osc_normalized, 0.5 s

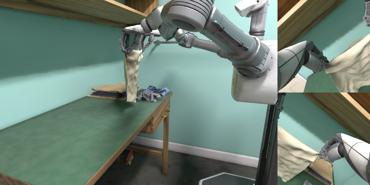R 645 1 1152, 42 4 -91, 90 10 42, 0, tips 18 47 134, 24 60 134, 7 54 136, -11 52 131. L 640 223 1153, 42 -1 -91, -91 2 -42, 0, tips 16 -38 134, 25 -50 135, 6 -50 135, -11 -52 131. Base. Camera 194 1063 1171, 40 -88 -25, -91 -41 -1

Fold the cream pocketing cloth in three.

[0.000, 0.000, 0.000, 0.000, 0.000, 0.000, 1.00, 0.000, 0.000, 0.000, 0.000, 0.000, 0.000, 0.000, 0.000, 0.000, 0.000, 0.000, 0.000, 0.000, 0.000, 0.000, 0.000, 0.000, 0.000, 1.00, 0.000, 0.000, 0.000, 0.000, 0.000, 0.000, 0.000, 0.000, 0.000, 0.000, 0.000, 0.000, 0.000, 0.000, 0.000]
